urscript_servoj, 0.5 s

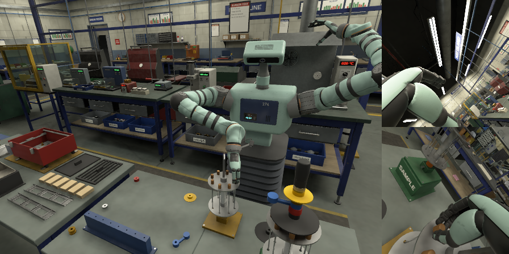R joints 96 42 -95 116 73 -78 115, 445 -14 252, 0 -1 -100, 97 26 -1, 7, tips 13 28 105, 20 48 105, 5 46 105. L joints 117 71 27 119 152 -54 76, -152 209 791, -39 -78 -50, 25 43 -87, 81, tips 13 10 103, 18 -89 104, 3 -90 105. Torso joints 314. Base. Camera 1185 167 812, -82 -42 -39, -44 90 -4
servoj([1.6832, 0.7259, -1.6499, 2.0213, 1.2685, -1.3561, 2.0089]) # right
rq_move(233) # right
set_thumb([0.013, 0.028, 0.105]) # right
set_index([0.020, 0.048, 0.105]) # right
set_middle([0.005, 0.046, 0.105]) # right
servoj([2.0456, 1.2357, 0.4656, 2.0834, 2.6531, -0.9362, 1.3287]) # left
rq_move(0) # left
set_thumb([0.013, 0.010, 0.103]) # left
set_index([0.018, -0.089, 0.104]) # left
set_middle([0.003, -0.090, 0.105]) # left
set_torso([0.314])
set_base([0.000, 0.000, 0.0000])

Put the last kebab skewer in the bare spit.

servoj([1.6800, 0.7239, -1.6510, 2.0203, 1.2634, -1.3555, 2.0105]) # right
rq_move(215) # right
set_thumb([0.012, 0.024, 0.105]) # right
set_index([0.020, 0.051, 0.105]) # right
set_middle([0.005, 0.050, 0.106]) # right
set_base([0.000, 0.000, -0.0005])
